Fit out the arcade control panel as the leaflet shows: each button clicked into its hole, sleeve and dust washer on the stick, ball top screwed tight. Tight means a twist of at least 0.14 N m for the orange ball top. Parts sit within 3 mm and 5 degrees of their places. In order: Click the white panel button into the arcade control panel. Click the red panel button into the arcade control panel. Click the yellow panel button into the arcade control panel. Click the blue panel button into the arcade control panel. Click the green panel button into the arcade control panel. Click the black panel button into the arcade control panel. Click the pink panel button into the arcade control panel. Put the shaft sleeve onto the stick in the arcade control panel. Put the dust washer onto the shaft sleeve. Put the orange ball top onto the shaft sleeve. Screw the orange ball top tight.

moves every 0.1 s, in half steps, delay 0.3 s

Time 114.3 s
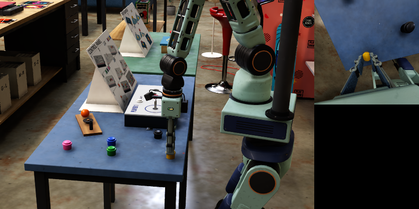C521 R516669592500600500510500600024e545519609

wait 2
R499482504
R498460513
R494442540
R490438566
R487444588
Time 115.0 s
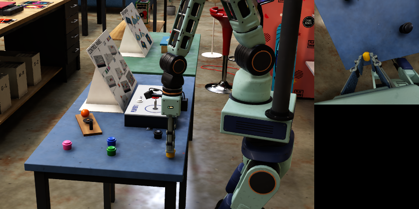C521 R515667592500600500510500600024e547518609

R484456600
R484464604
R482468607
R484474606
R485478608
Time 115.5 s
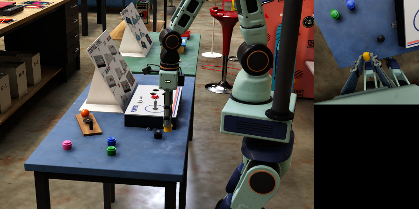C521 R513652613500600499510501600024e562512621

R483478611
R483478609
R484478606
R484480606
R484480606
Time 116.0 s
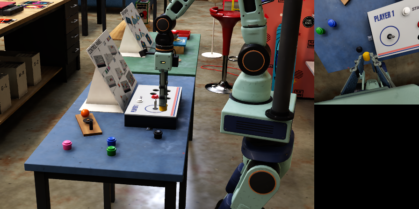C521 R509645643500600499510501599024e566511627

R485478608
R485478610
R484482606e468516530
R483488609
R482494607
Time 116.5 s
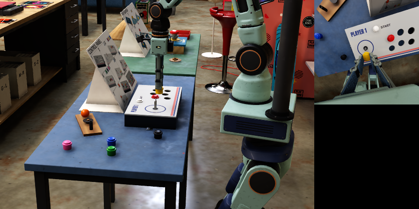C521 R504639672500600499510501599024e561513634

R484508606
R485524602
R488550586
R492568566
R493566538
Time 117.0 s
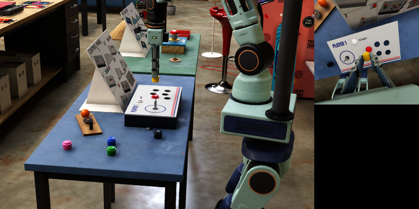C521 R500638701501600499510501599024e550519646

R496552514
R500528500
R501510497501500502500
hold
hold
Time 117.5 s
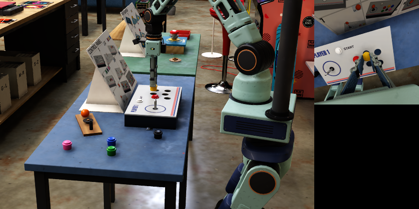C521 R499653714501600500510500599024e541529659

R497506499
R497514499
R498516501
R500516500
R500520500
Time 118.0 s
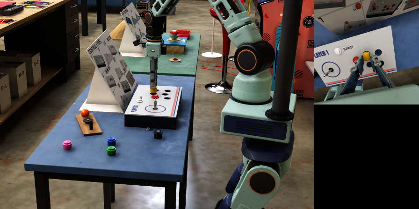C521 R498654714500600500510500599024e540530659

R499528498
R500528500
R500520500
R500506500
R500496500
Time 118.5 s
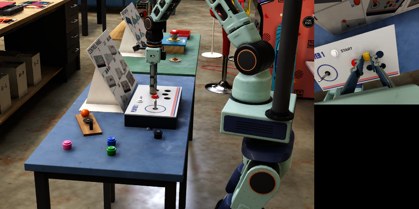C521 R498660713500600500510500600024e539532661

R500494500
hold
hold
R500494500500500500512
hold
R500496500
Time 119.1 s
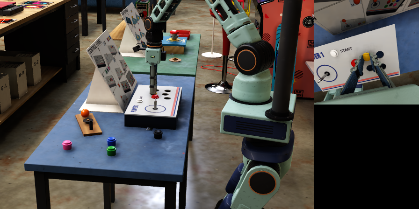C521 R498660714500600500510500599024e538532661

hold
R499492496
R496478489
R489472466
R478480433500500500503
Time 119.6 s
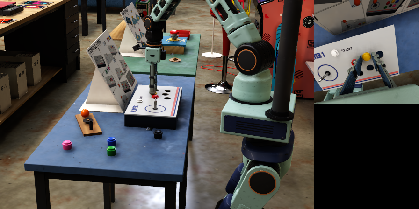C521 R498659714500600500510500599036e539532661

R471488413500498500504
R468494403
R467498399
R467502399
R465504400497500499503
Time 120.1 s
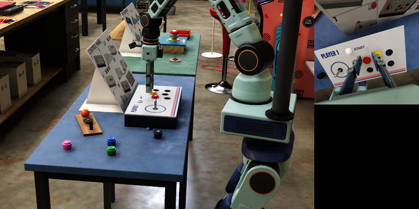C521 R494654701500600500510500600040e540527653

R466504402
R468506401
R467506399
R467506399500500500504
R468504401
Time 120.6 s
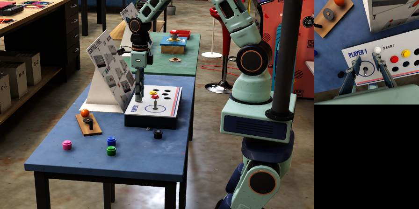C521 R485654674500600500509500600043e538524640

R467506399
R466506402
R467508399498500501503e481510454
R468510401
R468512403
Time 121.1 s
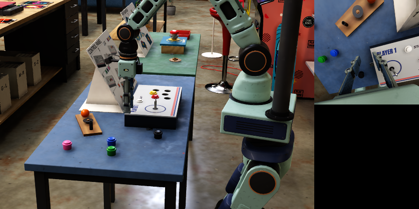C521 R475656646500600501509499600047e535524629

R470516407
R475520422
R482524445
R491518473
R496508489
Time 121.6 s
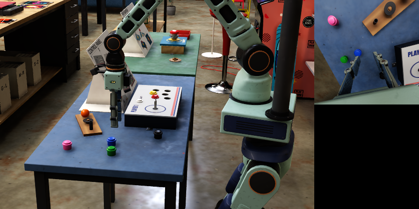C521 R466659620500600500510500600050e529528617

R499502498
hold
hold
hold
R499508504499500498481
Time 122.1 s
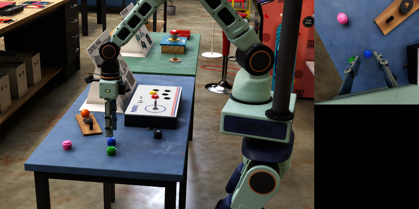C521 R464663612500600500509500600050e526531613

R500516506
R500524506
R501526504
R501524502
R498518501
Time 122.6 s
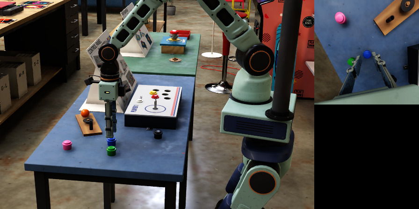C521 R463665613500600500509500600034e525532613

hold
hold
R500502500501500502490
R500502500500500500490
R500500500500500500490
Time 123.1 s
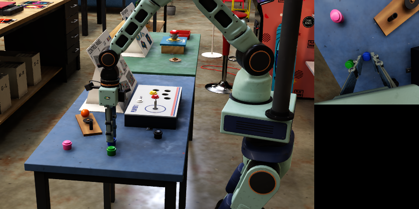C521 R463670613500600500509500600031e522535614

R500502500500500500490
R500502500500500500490
R500502500500500500490
hold
hold
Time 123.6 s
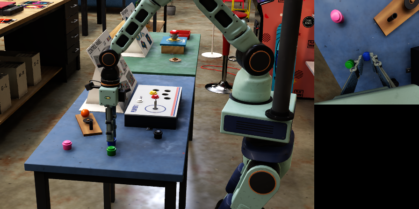C521 R464669613500600500509500600024e522535613

R501482504
R504460511
R512442536
R520436563
R525444584
R529458596
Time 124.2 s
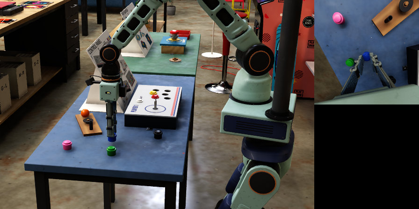C521 R464664615500600500509500600024e524532614

R532472599
R533480601
R534484603
R534488605
R534490605
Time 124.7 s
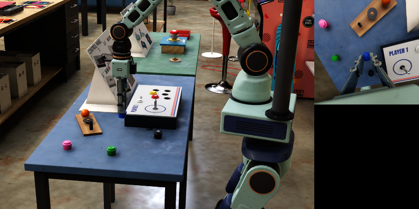C521 R472652639500600499509501600024e535524625

R534490605
R532490605
R532490603
R534490605
R533490603
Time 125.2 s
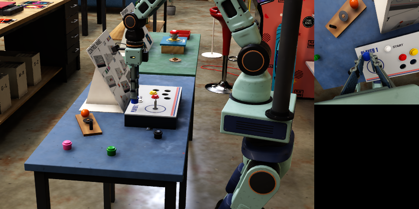C521 R481649665500600499509501600024e540522636

R536492604e501510535
R534494605503500501500
R533498603
R533504603
R533514601
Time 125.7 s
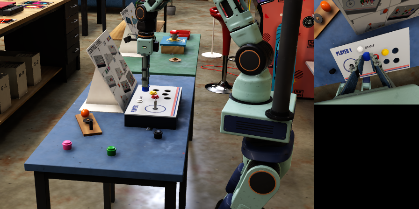C521 R492646697500600499510501600024e542524647

R529524589
R520532563
R511536532
R503522510
R501508502
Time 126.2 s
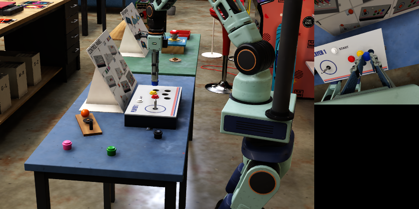C521 R500648721500600499509501600024e541530661

hold
hold
R498506501
R498514501
R500516500
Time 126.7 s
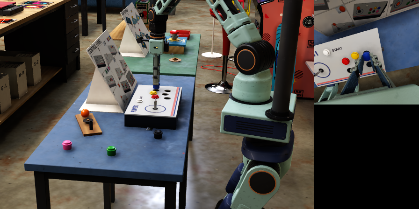C521 R501653725500600500509500600024e540533665

R500516500
R500522500
R500530500
R500528500
R500520500
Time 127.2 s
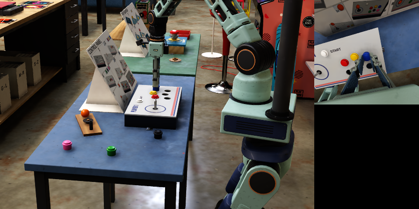C521 R501657725500600500509500600024e539535666

R500506500
R500496500
R500494500
hold
hold
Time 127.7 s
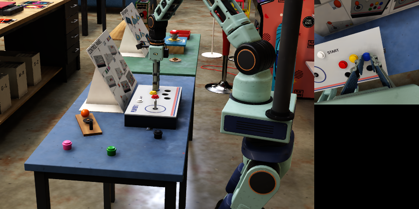C521 R501660725500600500509500600024e538536667

R500494500500500500511
hold
hold
hold
R499492496
R498478486
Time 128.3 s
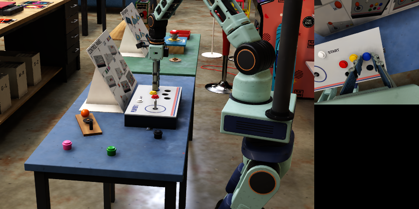C521 R501659725500600500509500600035e538536667

R490472463
R481476430
R473486406500500500504
R472494395
R472498394499500498505
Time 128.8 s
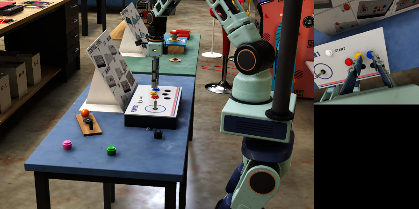C521 R500655720500600500510500600035e539533664

R472500394
R472502394
R474504395
R472504395498500501503
R472504394
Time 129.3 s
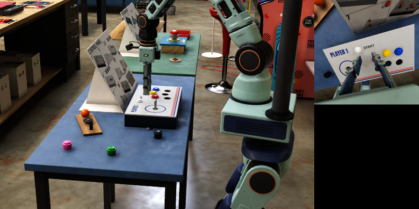C521 R492654691500600501510499600040e540525649

R472504394
R472504394e490496451
R472504395499500498503
R473506393
R474506395498500501500
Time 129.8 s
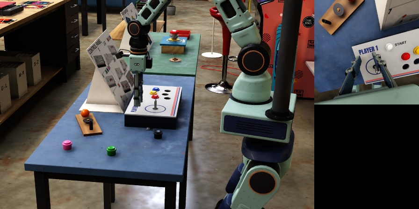C521 R484655662500600500510500600043e539522636

R472504395
R473504397498500501503
R472504394
R472506394
R474508395
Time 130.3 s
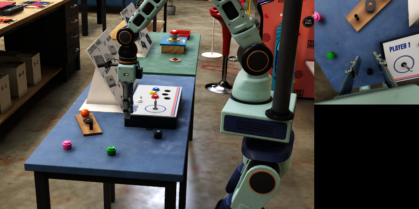C521 R476656633500600500510500600048e536523623

R475512397
R474516401
R477520417
R485522440
R492518469
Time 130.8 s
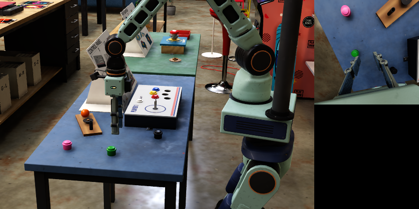C521 R469658605500600500510500600049e531527610

R498510488
R499502498
hold
hold
hold
